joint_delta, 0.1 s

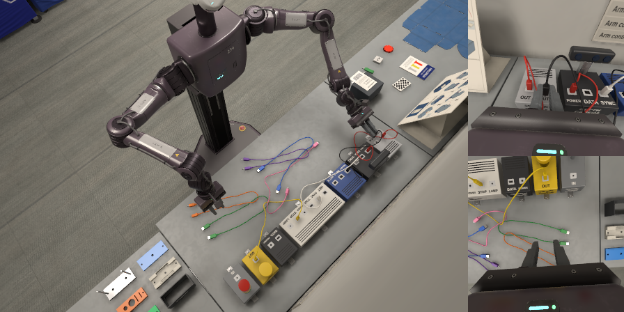R joints 125 71 -128 99 -70 4 -64, 517 -411 212, 25 0 -97, 0 -100 0, 30. L joints 77 54 -122 76 15 -21 -77, 705 369 86, 90 0 -43, -1 -100 -1, 12. Torso joints 759. Base. Camera 946 -539 1438, -40 24 -88, 67 74 -10

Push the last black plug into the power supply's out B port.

R501501500501499500500500 L485467511449506514512488 B500500500
